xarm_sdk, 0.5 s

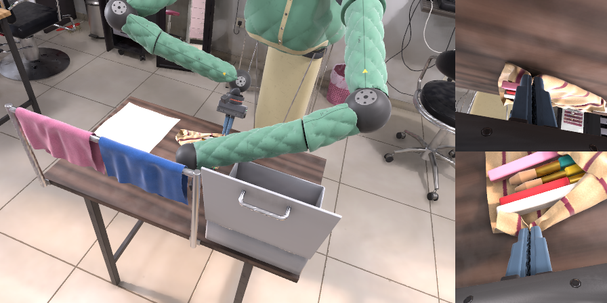R 478 42 792, 50 15 -86, 28 -96 0, 2. L 671 98 799, -64 -19 -74, 28 -96 0, 2. Camera 1330 587 1653, -62 -38 -69, -60 80 10
right.set_servo_cartesian([478.3, 42.4, 792.2, -179.8, -31.1, 16.2])
right.set_gripper_position(18)
left.set_servo_cartesian([671.0, 97.9, 799.0, -180.0, 41.9, 16.5])
left.set_gripper_position(17)

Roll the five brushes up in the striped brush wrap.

right.set_servo_cartesian([474.5, 40.9, 786.6, -180.1, -32.9, 16.3])
right.set_gripper_position(35)
left.set_servo_cartesian([671.4, 98.1, 799.1, -179.9, 41.8, 16.6])
left.set_gripper_position(40)
